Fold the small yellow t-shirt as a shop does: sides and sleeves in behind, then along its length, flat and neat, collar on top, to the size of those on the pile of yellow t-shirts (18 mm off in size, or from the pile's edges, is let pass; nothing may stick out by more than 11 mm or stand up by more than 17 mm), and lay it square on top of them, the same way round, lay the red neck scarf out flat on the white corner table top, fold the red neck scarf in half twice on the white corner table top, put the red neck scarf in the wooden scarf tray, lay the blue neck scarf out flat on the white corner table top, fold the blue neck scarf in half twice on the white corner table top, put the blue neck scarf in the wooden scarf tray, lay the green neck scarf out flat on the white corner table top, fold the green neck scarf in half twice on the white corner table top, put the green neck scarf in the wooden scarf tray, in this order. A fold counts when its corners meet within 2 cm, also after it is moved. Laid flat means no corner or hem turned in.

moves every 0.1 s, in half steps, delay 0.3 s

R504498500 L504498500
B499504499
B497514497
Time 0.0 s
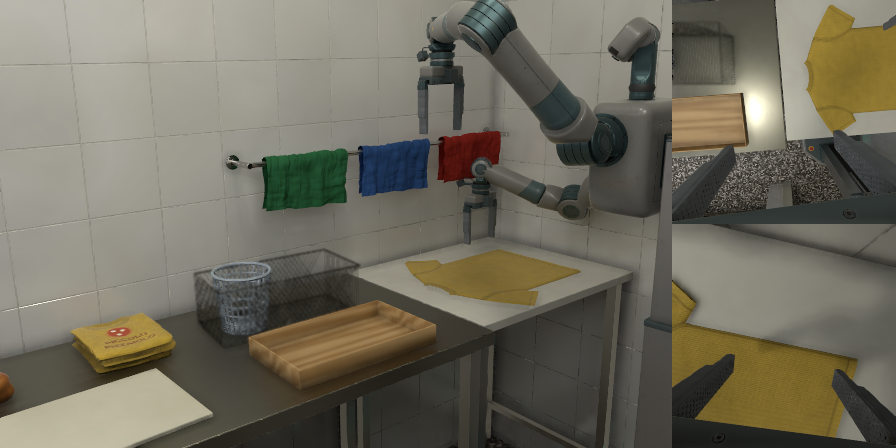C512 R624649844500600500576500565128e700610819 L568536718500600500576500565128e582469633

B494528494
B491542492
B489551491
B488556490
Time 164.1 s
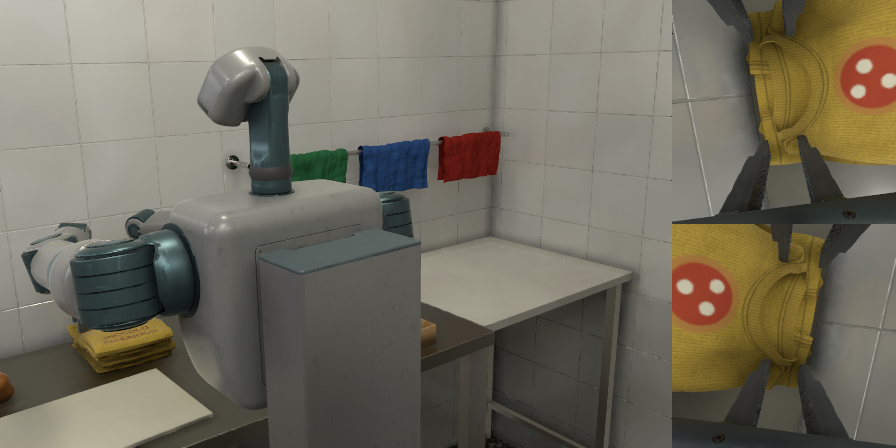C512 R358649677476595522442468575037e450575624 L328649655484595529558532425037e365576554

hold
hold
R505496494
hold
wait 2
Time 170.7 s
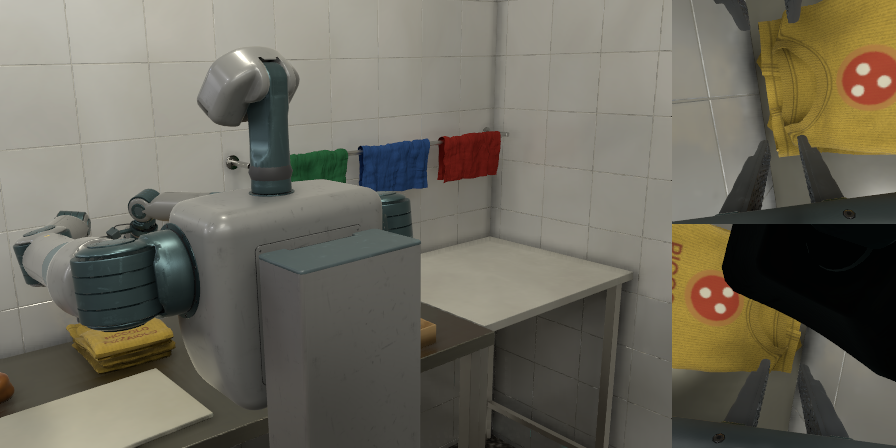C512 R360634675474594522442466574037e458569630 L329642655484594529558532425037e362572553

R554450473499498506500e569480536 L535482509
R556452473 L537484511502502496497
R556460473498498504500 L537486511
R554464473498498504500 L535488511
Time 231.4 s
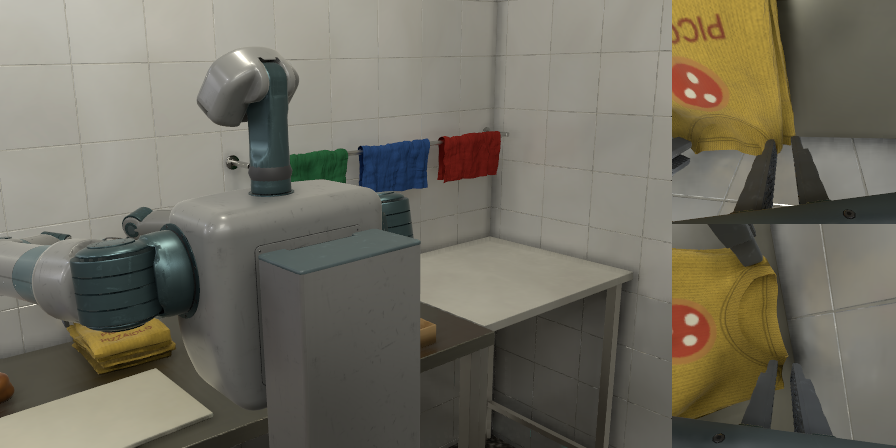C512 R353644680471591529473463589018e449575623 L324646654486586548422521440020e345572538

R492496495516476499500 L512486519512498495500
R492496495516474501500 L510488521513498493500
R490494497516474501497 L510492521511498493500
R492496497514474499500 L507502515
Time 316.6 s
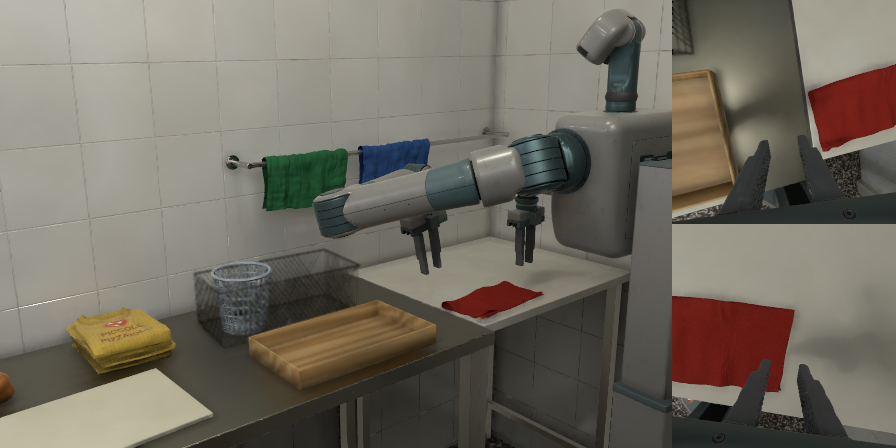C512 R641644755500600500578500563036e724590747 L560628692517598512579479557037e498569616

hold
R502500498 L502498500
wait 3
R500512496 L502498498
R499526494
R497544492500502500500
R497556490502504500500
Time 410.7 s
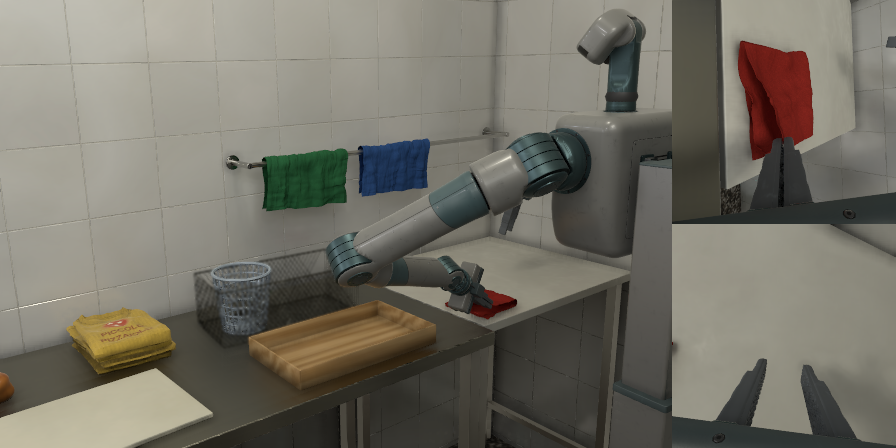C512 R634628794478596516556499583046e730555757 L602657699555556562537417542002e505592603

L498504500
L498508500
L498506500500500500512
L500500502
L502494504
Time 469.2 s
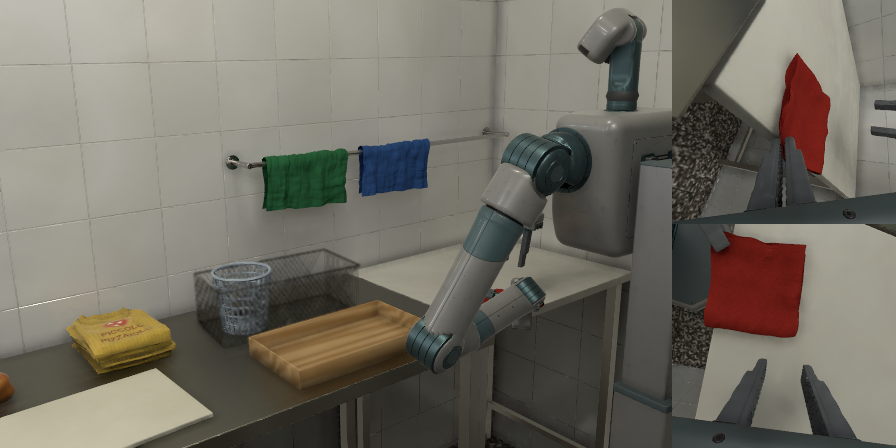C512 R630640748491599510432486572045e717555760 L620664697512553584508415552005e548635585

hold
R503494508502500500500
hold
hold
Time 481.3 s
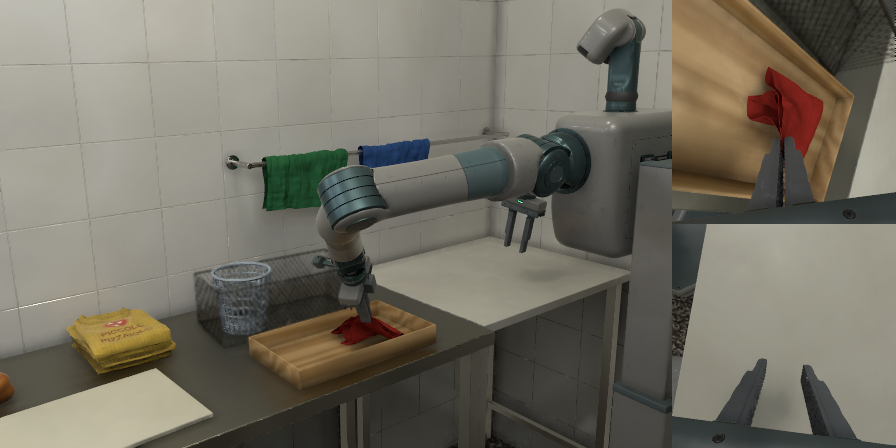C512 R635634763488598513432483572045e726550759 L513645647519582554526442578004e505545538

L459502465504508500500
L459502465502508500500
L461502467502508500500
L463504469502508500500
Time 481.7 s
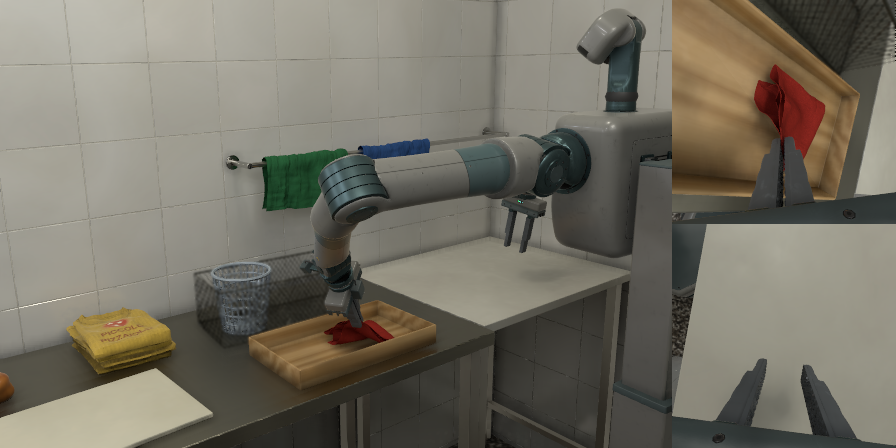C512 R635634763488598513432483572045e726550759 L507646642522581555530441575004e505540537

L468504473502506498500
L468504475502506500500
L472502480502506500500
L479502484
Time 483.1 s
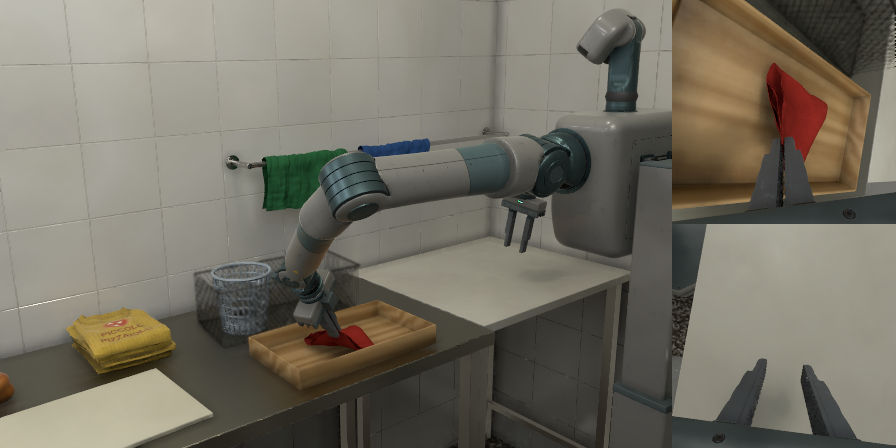C512 R635634763488598513432483572045e726550759 L494648632528579555535438571004e505540537

L491512489498498500500
L487514485
L485516485498498502500
L482518481498498502500
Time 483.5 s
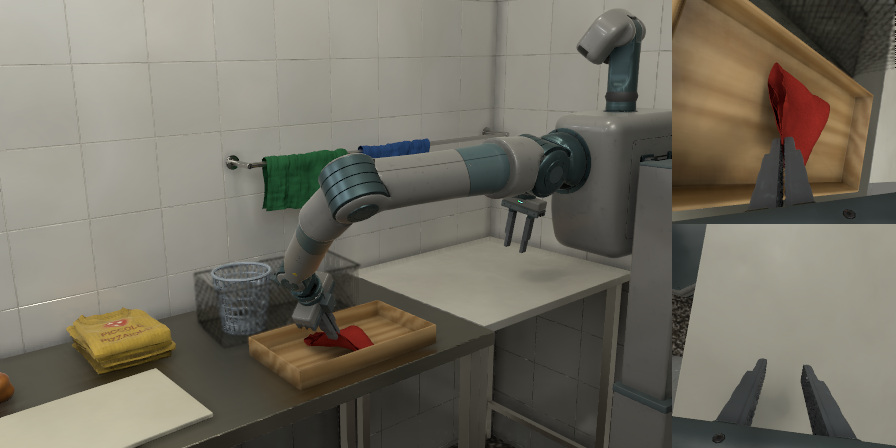C512 R635634763488598513432483572045e726550759 L493649632528579555535438571004e505540537

L480518482498496502500
L480518480496496502500
L476520478496496502500
L474520474496496502500
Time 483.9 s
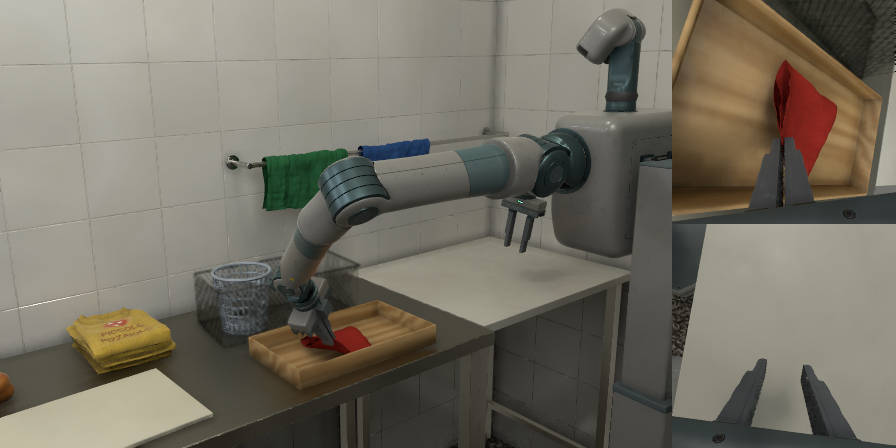C512 R635634763488598513432483572045e726550759 L490652629526580554534439572004e505542537

L471520470498494502500
L469520468498492502500
L469520466498490502500
L473518470498490500500
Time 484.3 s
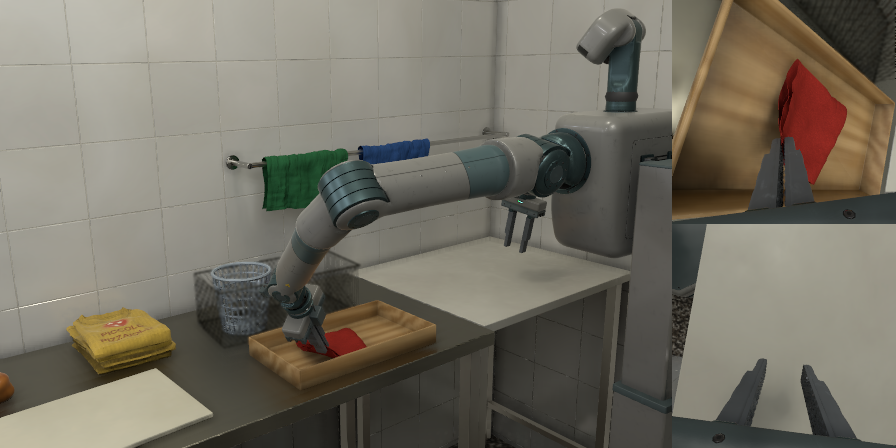C512 R635634763488598513432483572045e726550759 L486655626525581554533441573004e505543538

L480514474498490500500
L490510481498490500500
L497508486498490502500
L503506490498490502500
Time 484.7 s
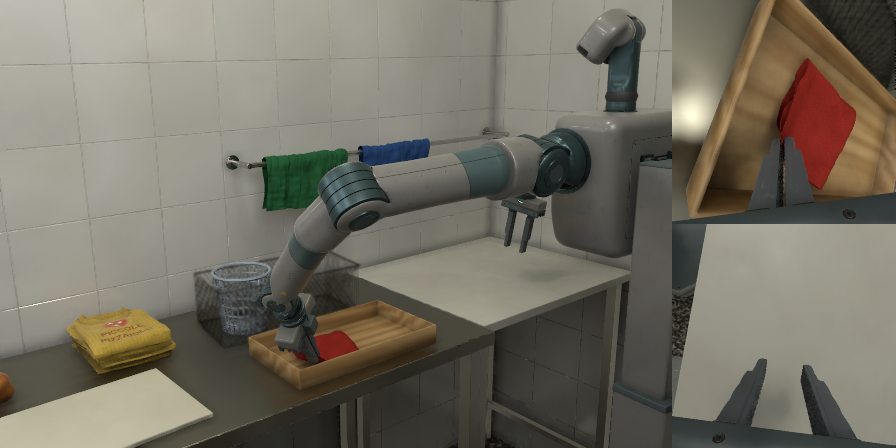C512 R635634763488598513432483572045e726550759 L480659621521581554530442576004e505544537

L505506490500490500500
L505504490500490500500
L507502489500490500500
L507502491500492500500
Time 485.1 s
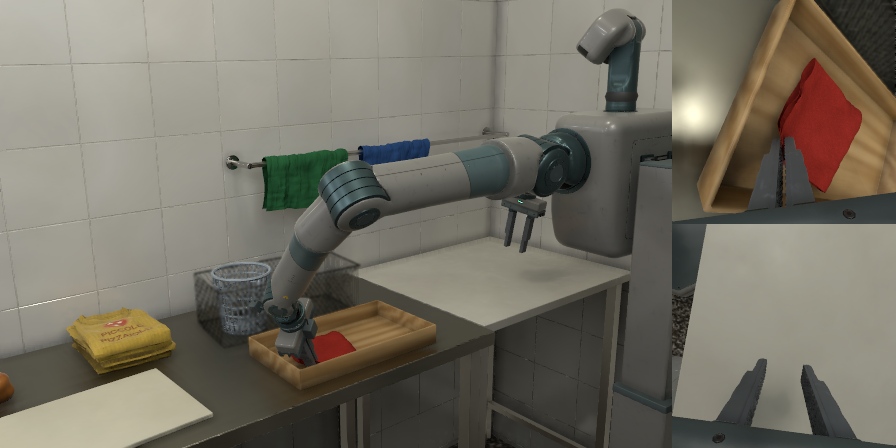C512 R635634763488598513432483572045e726550759 L479661619519582554526443578005e505544537

L507500491500494500500
L505500494
hold
hold
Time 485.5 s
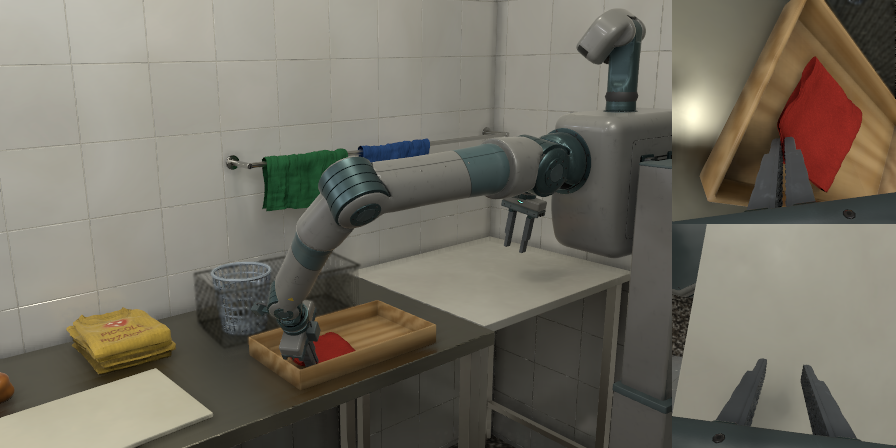C512 R635634763488598513432483572045e726550759 L480661617516582556521442579005e506542537

hold
L504496502500500500509
L504494506
L504492506
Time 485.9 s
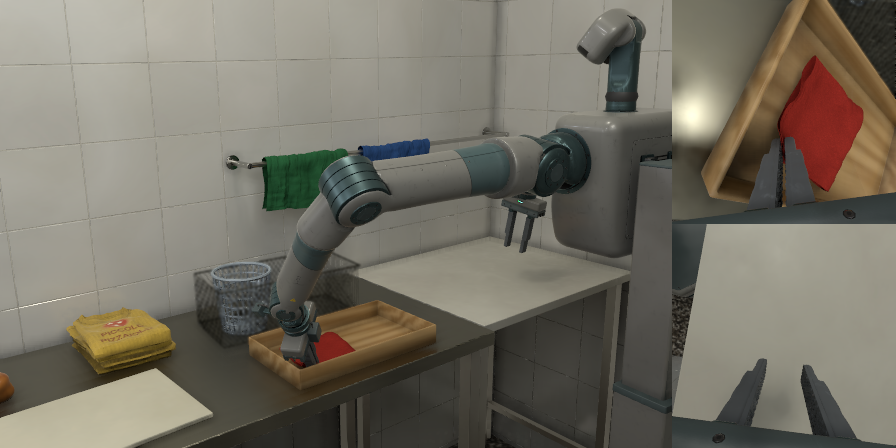C512 R635634763488598513432483572045e726550759 L480662617515582556521442579005e506541537

hold
L502494500498500502500
L502494498494500502503
L502494496492500503500
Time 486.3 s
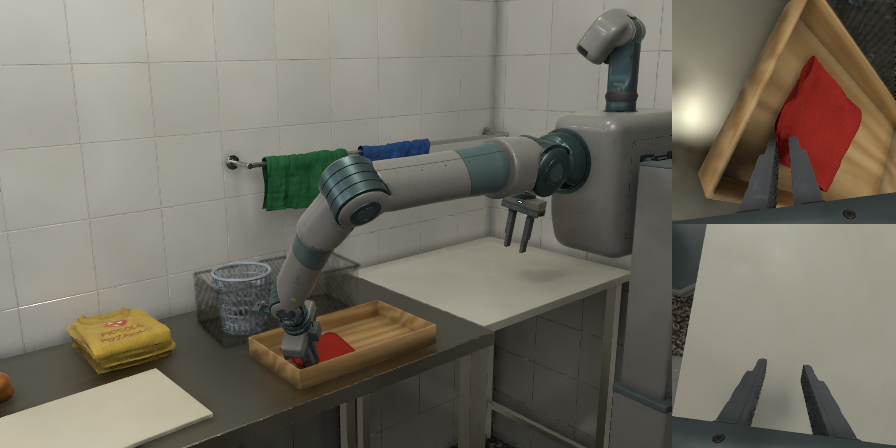C512 R635634763488598513432483572045e726550759 L481661618515582556520442579014e506541537

L501494494490500503503
L501494492490500503500
L501494492488500503500
L501494492488500503500
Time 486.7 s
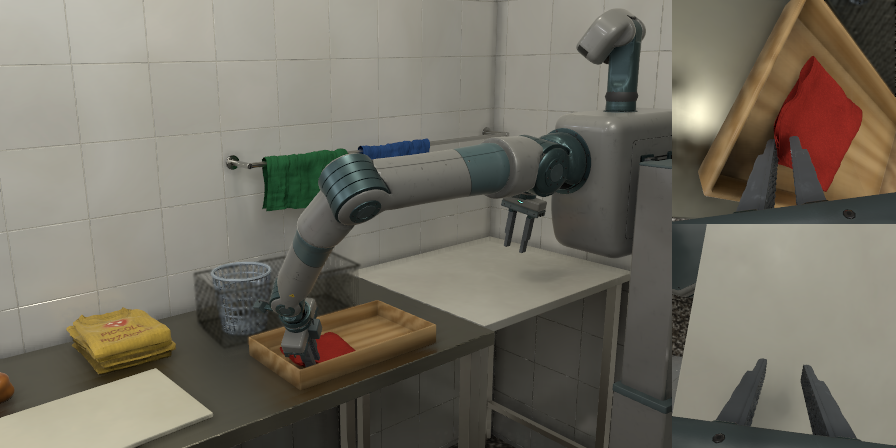C512 R635634763488598513432483572045e726550759 L480661617514583553521445581020e506541537

L501494492486500503504
L501494490484500505500
L501494488480500506500
L501494488478500506500
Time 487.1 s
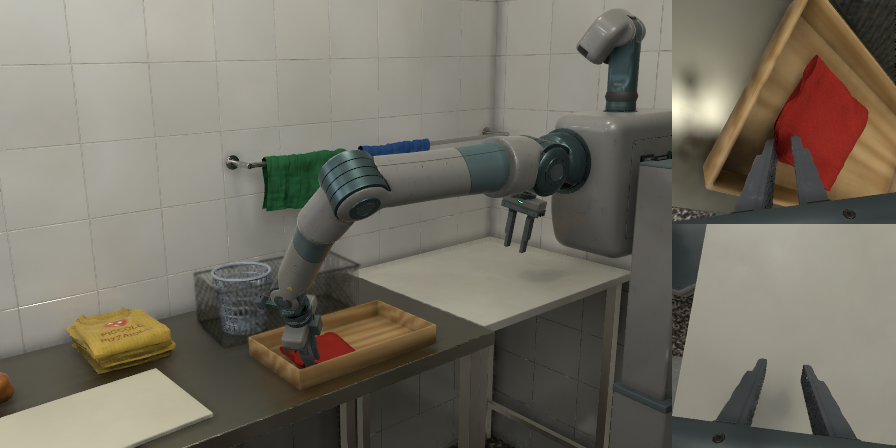C512 R635634763488598513432483572045e726550759 L480660616513587548522450584024e506539537

L499494486476500506504
L497488486478500506500
L497482488482500505505
L497468490486500505500
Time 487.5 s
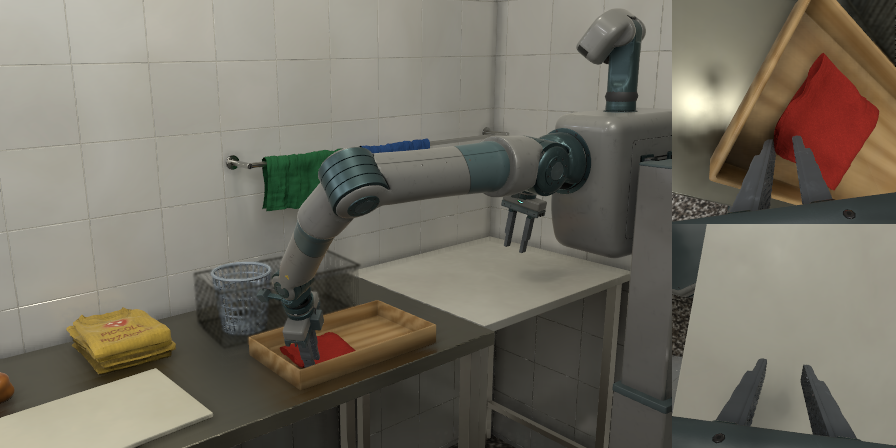C512 R635634763488598513432483572045e726550759 L480660615511591540523458588024e505538537

L501458490490500503505
L501450494494504502500
L502448496496508502504
L500452498500518500500
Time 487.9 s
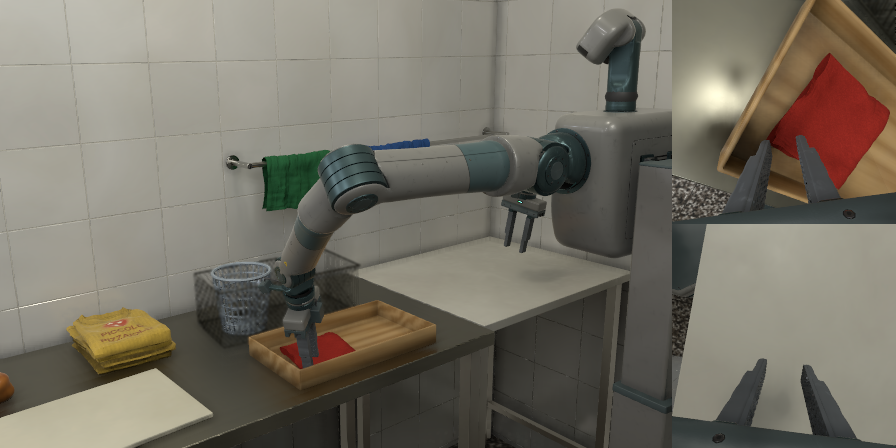C512 R635634763488598513432483572045e726550759 L479657613508595529524470592038e505536537

L498456498502526500503
L496460500502530498500
L496464502502530498503
L494468504504528498500
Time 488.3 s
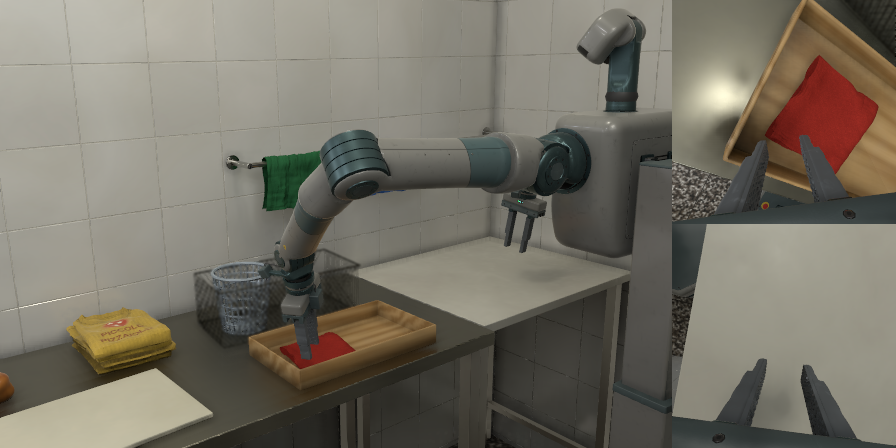C512 R635634763488598513432483572045e726550759 L479649612509596527530472591045e506530537

L494472504504526500500
L494476502502524500500
L496480502502520500500
L498486500
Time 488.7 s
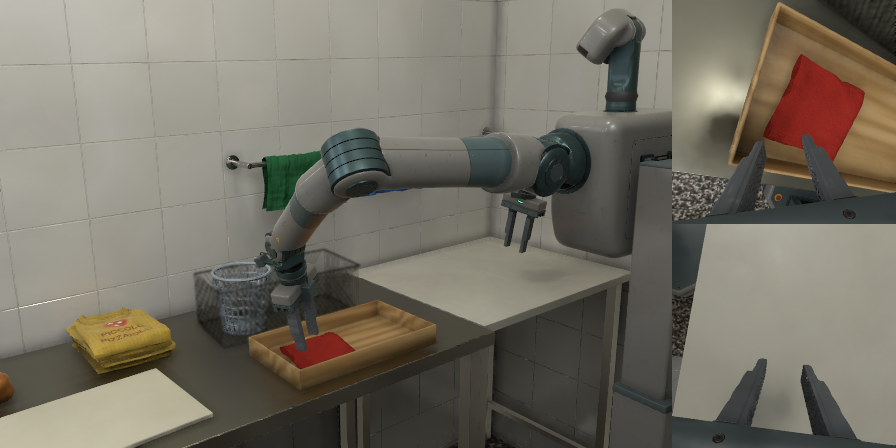C512 R635634763488598513432483572045e726550759 L478644613514595527544470585048e506529537

L500490500500506500503
L502494500500502500500
hold
hold
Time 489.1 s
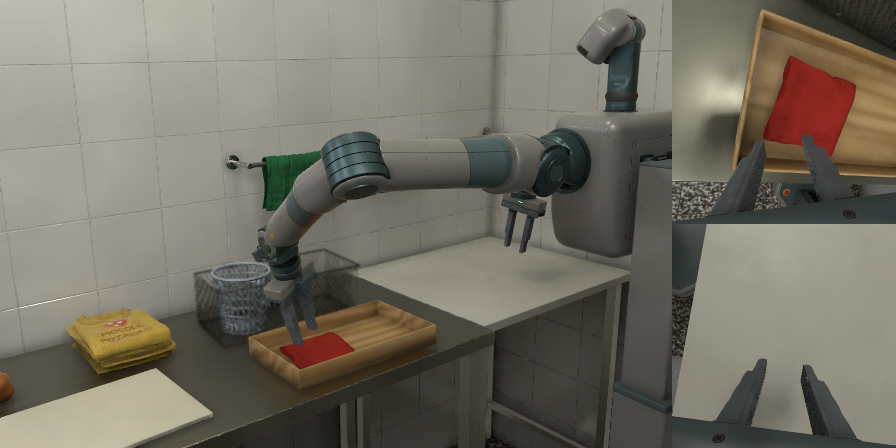C512 R635634763488598513432483572045e726550759 L477641613517595526552469579049e506530537

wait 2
R500496502502500502500 L500498504502502504500
R496494502504500506500 L499496508505504510500
R493488507509502507500 L495496514509508515500
R489484507511502511500 L494494521514510523500
R483480511515502513500 L492492529518512529500
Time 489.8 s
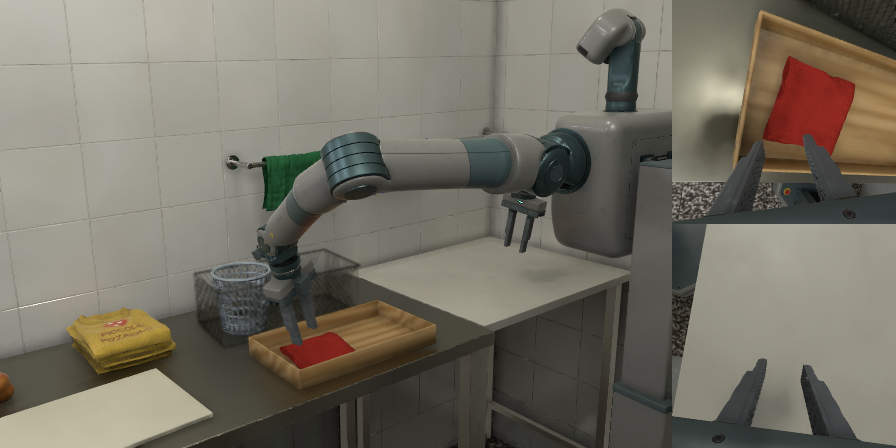C512 R635634763488598513432482572045e726550759 L476641614517595526553469579051e506531537

R479478514517502517500 L493488539521514534500
R475476516519502516500 L494484547523516538500
R475474516520502518500 L496482552525518540500
R475474516520502518500 L501480558525518540500
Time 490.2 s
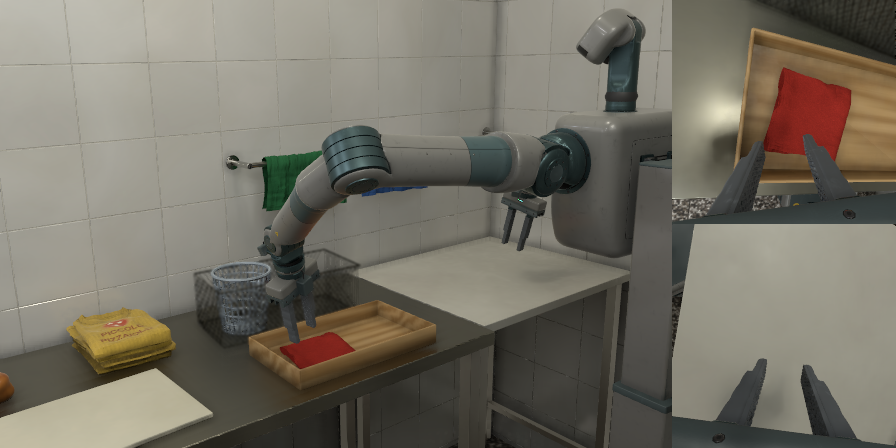C512 R633632764483597519434475571045e727550759 L475641617508595531560470574051e507527536

R475474516520502518500 L505478560525518538497
R475476516519502516500 L507476560525516536500
R477478516517500517500 L509476557523516534500
R479478516517500515500 L511476557523516532500
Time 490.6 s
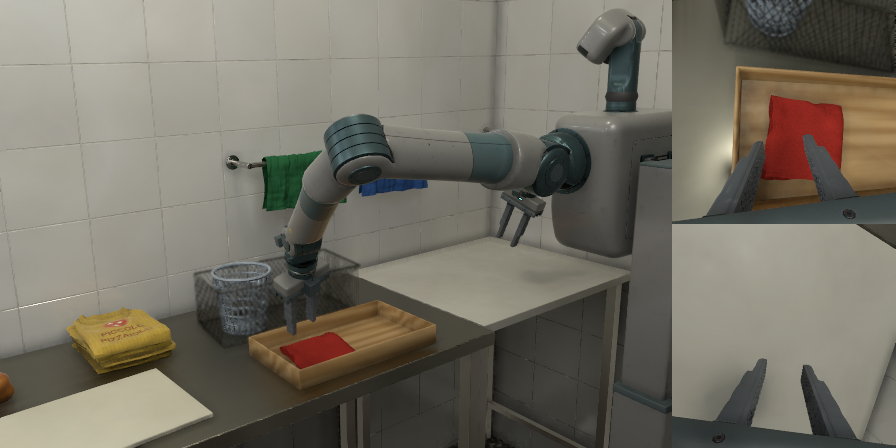C512 R628629767475592529438462568045e728551758 L474639625492590543572475565051e508523536

R479478516517502515500 L511474559523516532500
R479478514517502517500 L513474561523516534500
R479478514517502517500 L513472565523516536500
R477478516517502517500 L516470571521516536500
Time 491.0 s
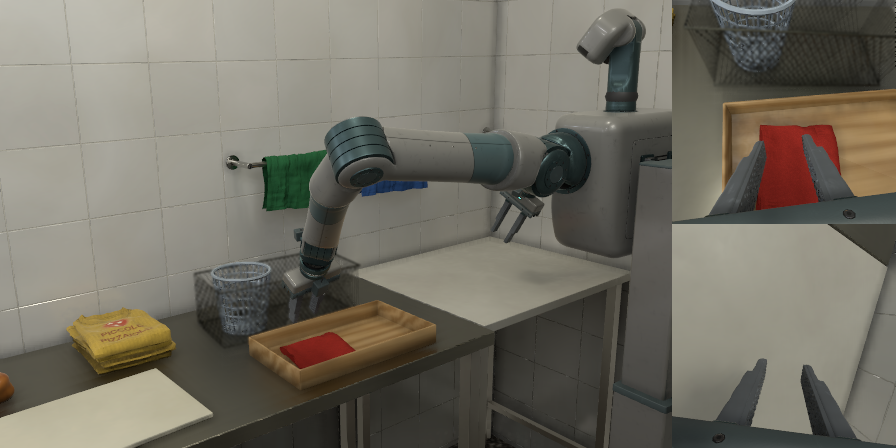C512 R624625770467586538442449564045e729552758 L474635634480581555582483555048e508525535

R477476518519502516500 L521464585513514535500
R476476520520502518500 L528458600505510532500
R476478520520502518500 L537454609496506526500
R476478520520502518500 L546450613492504523500
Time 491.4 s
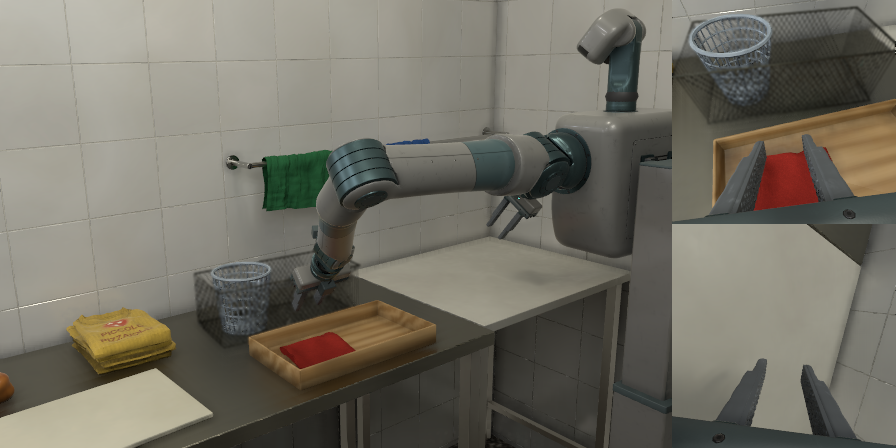C512 R620622772460579547448439559045e729554757 L476632644471569567589492546048e509534532

R476478520522502518500 L552450612490502519500
R476478520522502518500 L556448612487502517500
R476478520522502518500 L560448611489502517500
R476478520520502518500 L560446611489502517500
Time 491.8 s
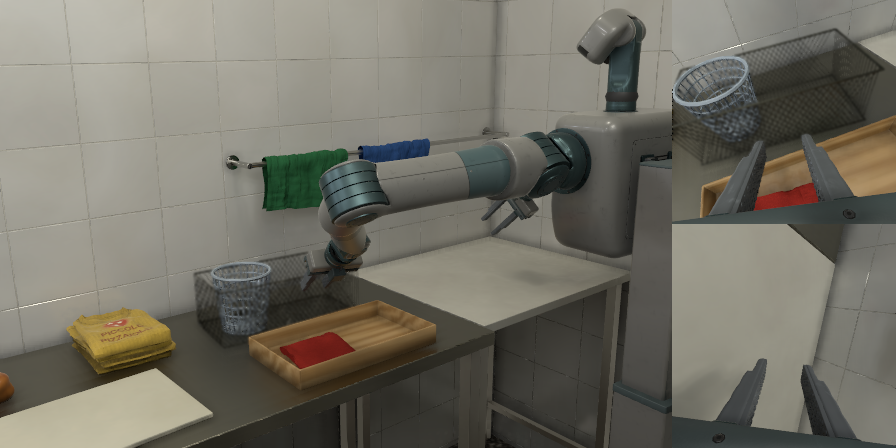C512 R616618776454569555455428553045e729558757 L481625661464563569591506542048e505544538

R476478520522502518500 L560448611489502515500e470578639
R476480520522500518500 L562448611489502515500e472566651
R476480520522500518500 L562448613489502515500
R478482520522500518500 L562450613489502515500
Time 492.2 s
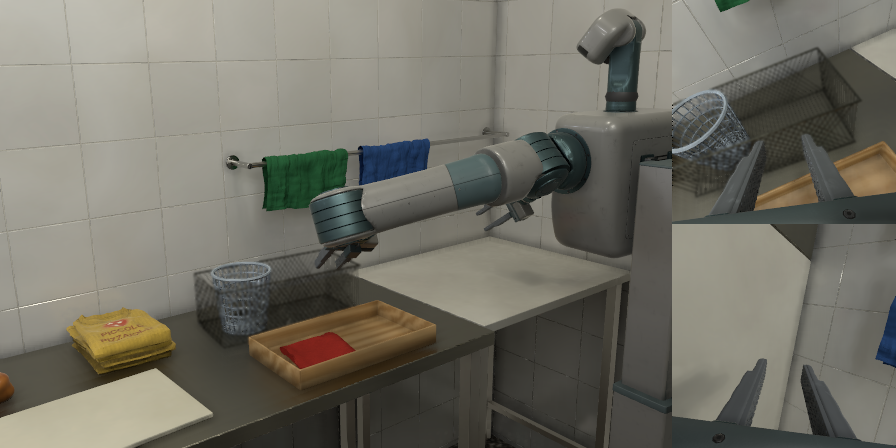C512 R612615779448558563463418544045e728562757 L490617679459564565590518540048e499558554

R477480518522502518500e484526497 L560450613489500517500
R475482518521502516500 L560452613489500517500
R475480518521502516500 L560456613490500519500
R476480520521500516500 L558462614488502521500
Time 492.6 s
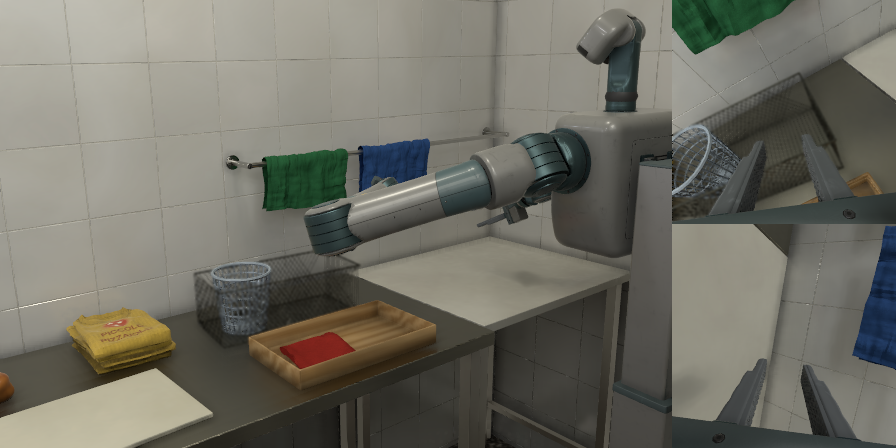C512 R607612783443545569472411534045e727567756 L499610697454564562589527537048e495568578

R476480520521500516500 L551470610490502527500e534506666
R476480520522500518500 L543476603493502533497
R476482520521500516500 L534482590497504540500
R476480520522502518500 L526484576504504544500
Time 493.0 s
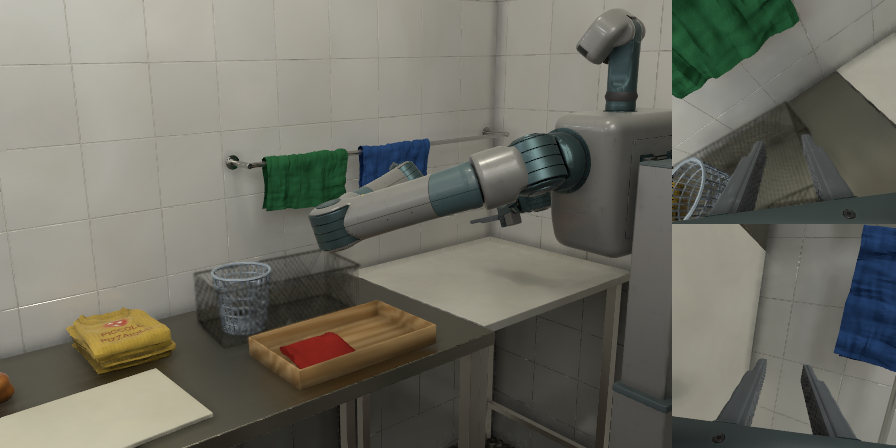C512 R603610786441531574480405524045e724571755 L508603716448563558586538535048e497573607

R475480518521502516500 L522486568506506548500
R473480518521502516500 L519486565508504547500
R475480518521500516500 L519486563508506549500
R476480520521500516500 L521486562508506549500
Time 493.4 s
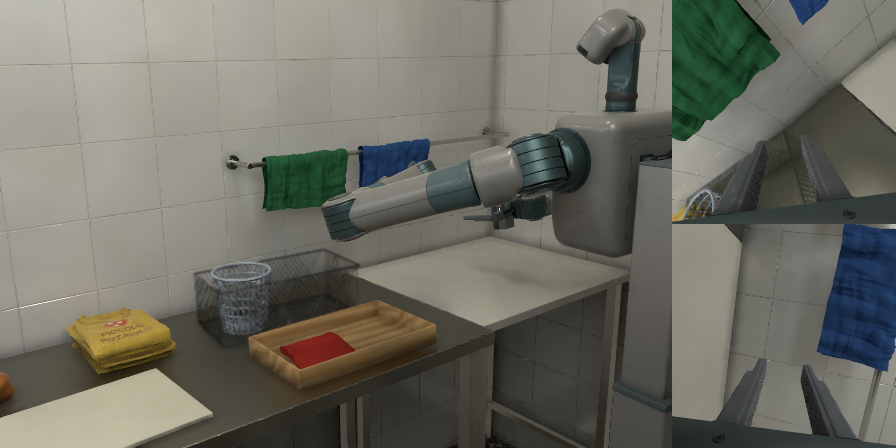C512 R600607790439518577488402514045e721576754 L514600731439556556578553532045e503574628

R476482520522500518500 L521486560508506549500e537506561
R476482520522502518500 L521486558508506547500
R473482518523502516500e459526495 L521486556508504547500
R476484520521502516500 L521488554508506547500
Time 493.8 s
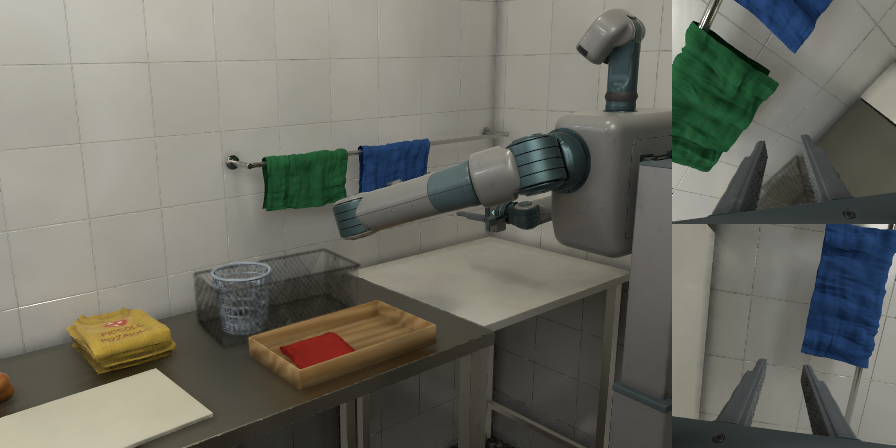C512 R595604793438502579498400501045e718581753 L517598743427533560560573533045e509576639

R474482520521500516500 L520488550508506549500
R476482520521500516500 L518488549508506549500
R473484518521500516500 L518488547508506549500
R475484518521502516500 L518490545508504549500e538504543
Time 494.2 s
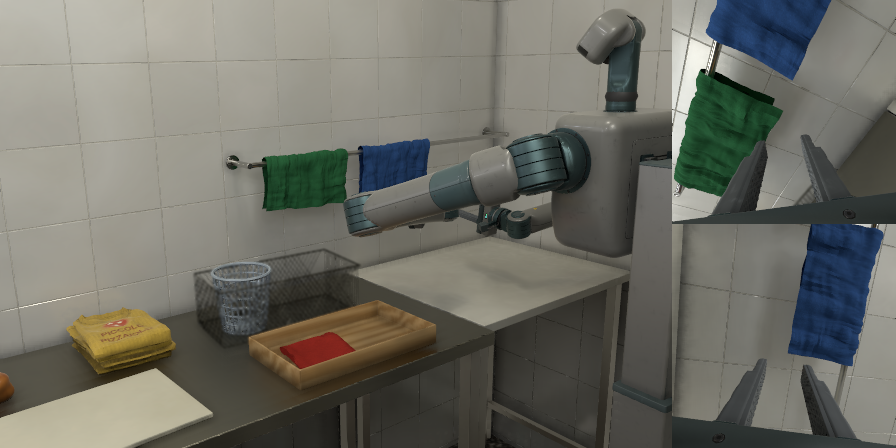C512 R591602797440486579508401489045e712586752 L520596753423510563539585535045e515577648

R476486520521502516500 L517490541506504548500
R476486520521502516500 L517492539506506548500
R476486520521502516500 L515492533508506547500
R476486520521502516500 L512494529508506547500
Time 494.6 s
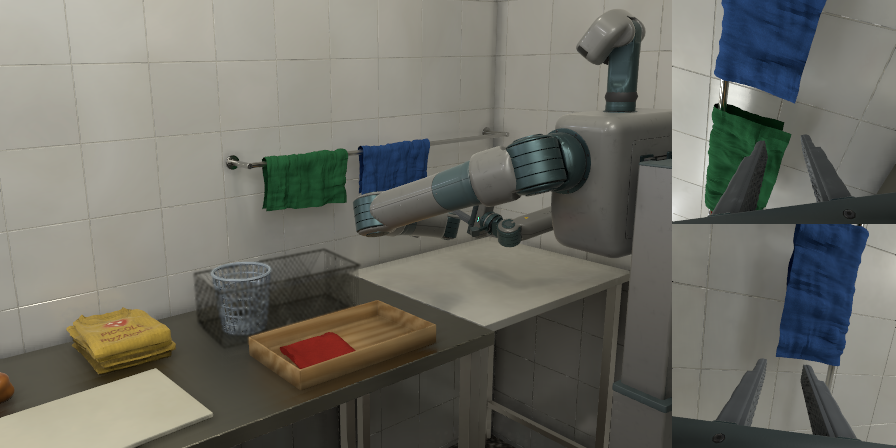C512 R586599801442472576517404477045e706590750 L523595761426486565516591538045e521579654

R476488520521502516500 L510494525508506547500
R477490518519500514500 L508496521506504544500
R481492516517500513500 L507496515505504538500
R485492511513500511500 L505498512505504532500
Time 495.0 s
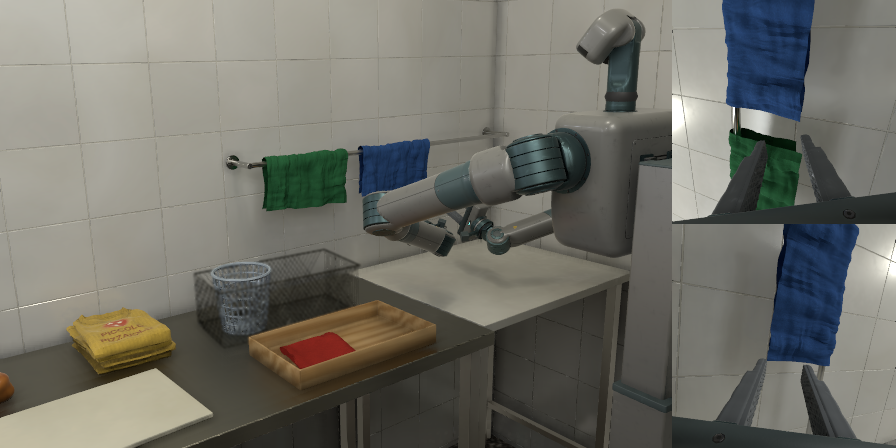C512 R582597805446457573525410466045e698594749 L525594767434464566492591542045e526580660

R489492509511500509500 L504498506504502526500
R490492505508500505500 L504498504502502520500
hold
hold
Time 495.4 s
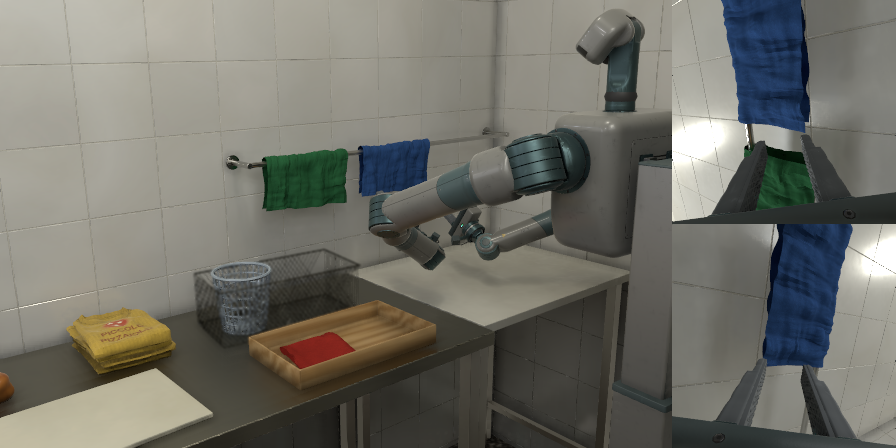C512 R579596808450446568532416457045e689596747 L526594771446448566473585545045e530582662

hold
hold
hold
hold
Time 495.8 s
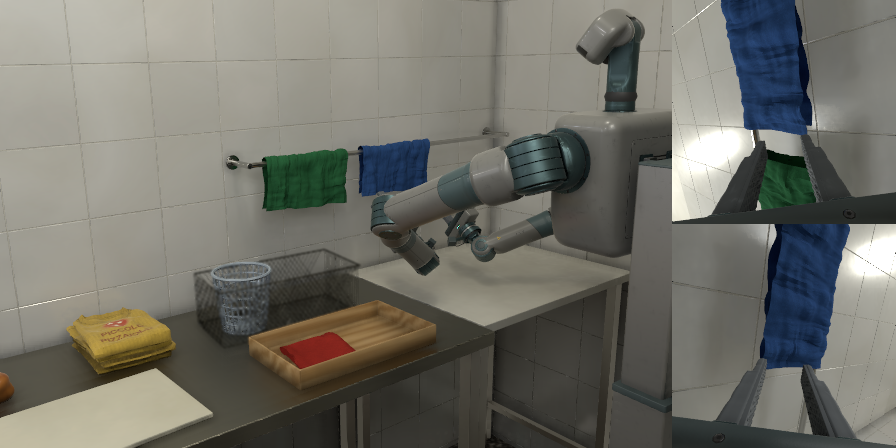C512 R578596809451443566534418454045e685596746 L526594772451443566466582546045e531582663

L498498496
hold
hold
L500496496
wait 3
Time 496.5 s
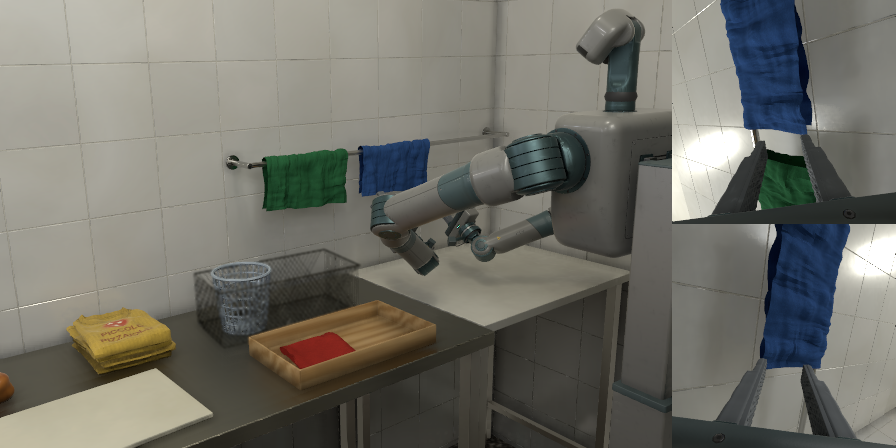C512 R578596809451443566534418454045e685596746 L526594771451443566466582546045e531582663

R495496508 L495496508e513498513
R488492519500500502504 L488492521500500500504e518496519
R481488534 L481490536e526498526
R475488542 L478488546500500500503e533500529
R474486546 L476486548
R474486546 L476484548
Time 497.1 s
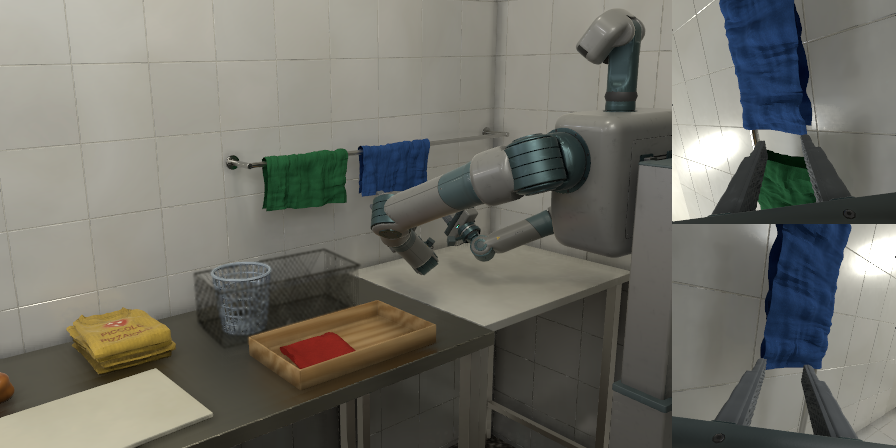C512 R577595811451442566534418454050e684596746 L525593773451443566466582546049e532582664

R475484542 L476484544
R475480536500500498503 L475480538
R480472526 L480474526
R489468515 L487468513
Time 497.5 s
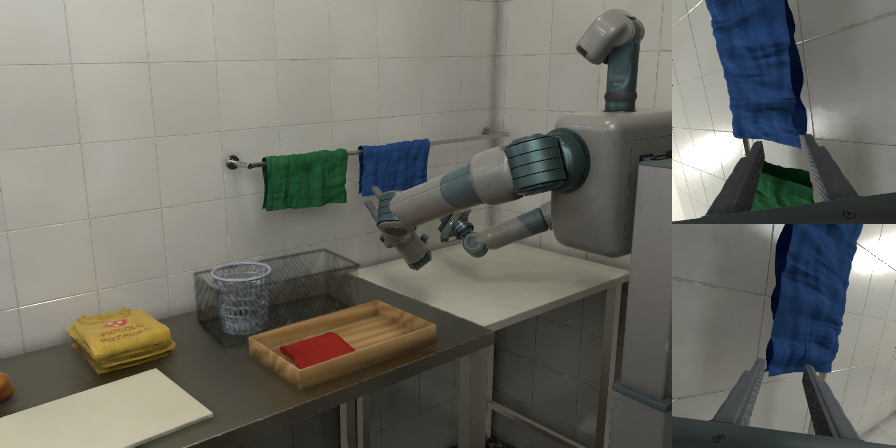C512 R573594818452442565535419453049e677594745 L521592781451443566466582546052e536581668

R494466504 L494466504
R500466498500500500493e499482510 L500468498500500500494
R505472492e505486510 L505474492
R511480487500502500491e511490507 L509480485500500500490
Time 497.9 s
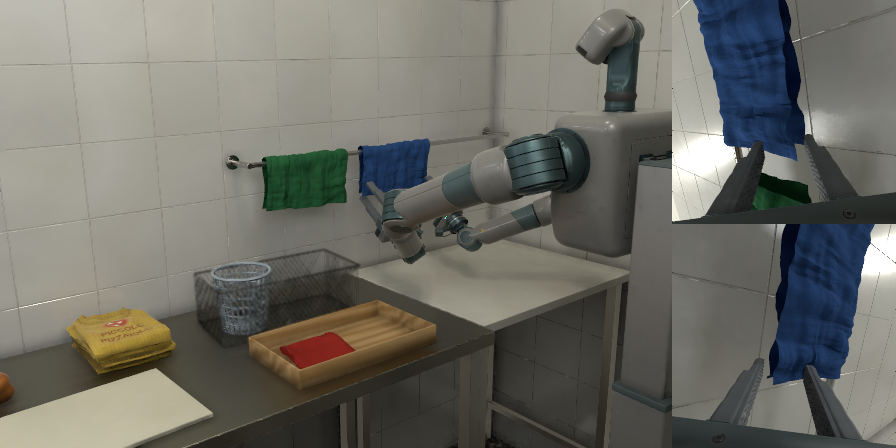C512 R569591824451442565534418453052e672592745 L518588786451443566466582546052e539580671

R514486479 L512484481
R514490477 L514488479
R512494481 L512492481
hold
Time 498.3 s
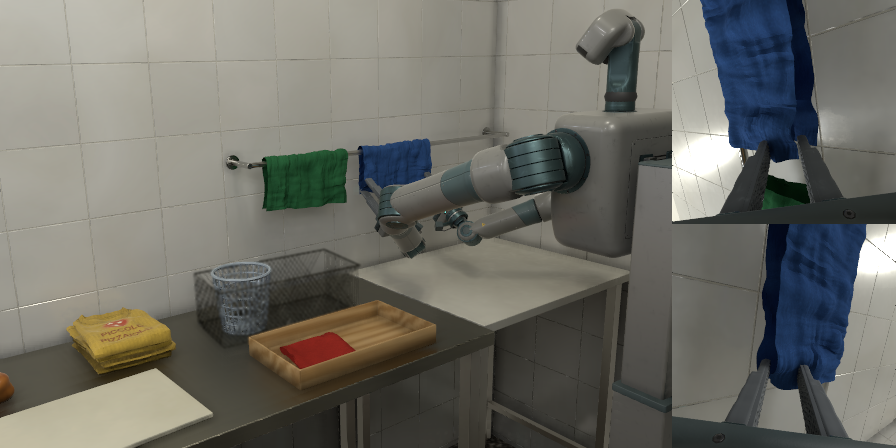C512 R570587824451442566534418454036e674589748 L518585786451443566466582546036e536577670

hold
hold
hold
hold
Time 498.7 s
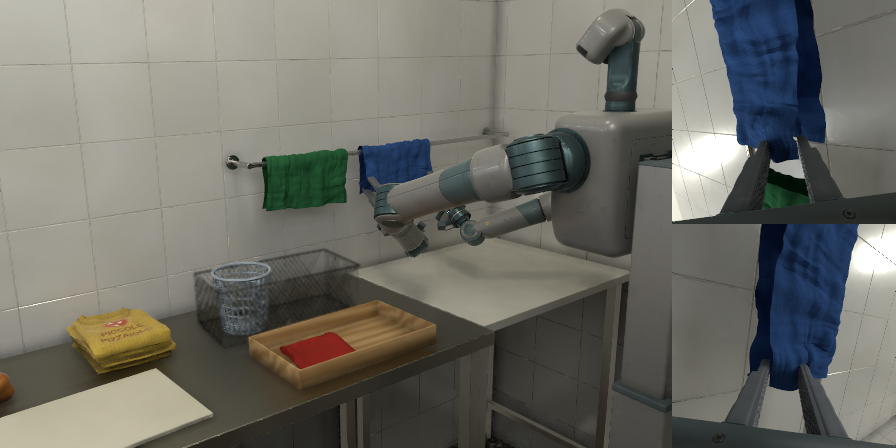C512 R572585821452442566534418453036e678589748 L520583783451443566466582546036e534576668

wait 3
R502506496500498500508 L504508496500500500508
R503516494500498500516 L505516494500500500516
R503524492 L507526493
R503528494 L505528494e523520508
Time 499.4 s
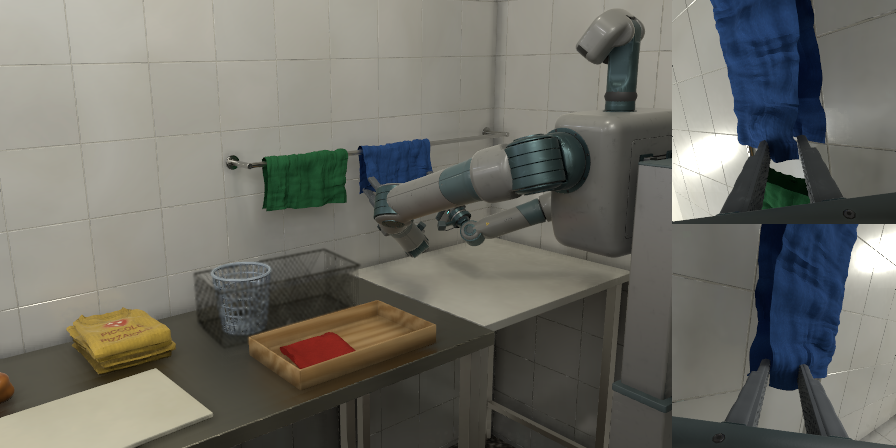C512 R572585821452442566534418453036e678590748 L520583783451443566466582546036e534576668

R502530496 L504530496e525522510
R500528498 L500530498e527522510
R498522502 L494524502
R493512509 L491514509
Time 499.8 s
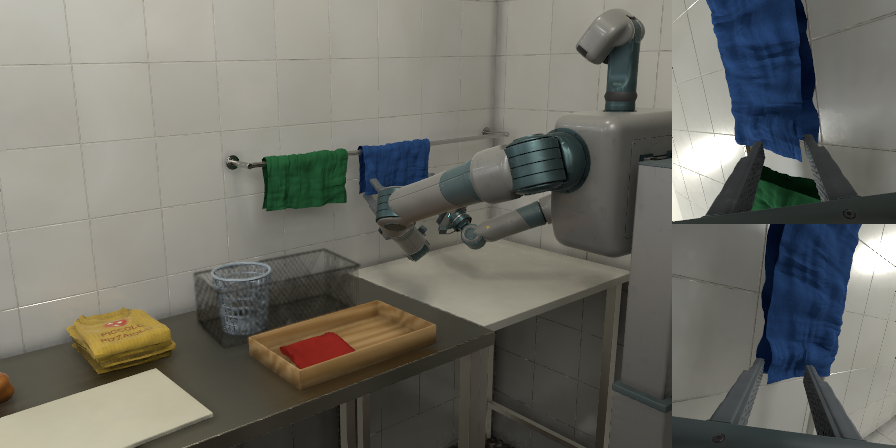C512 R572589820451442566534418454052e677591747 L521587783451443566466582546052e535579668

R489504513 L489504513
R487498515 L487498515
R489494515 L487494513
R491492511 L491492511
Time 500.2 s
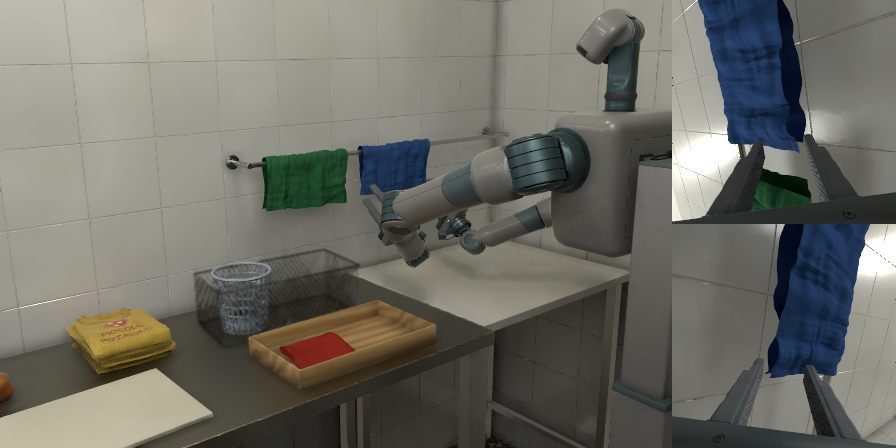C512 R572593821451442565534418453052e674593745 L521591783451443566466582546052e538581670

hold
R498494502
hold
hold
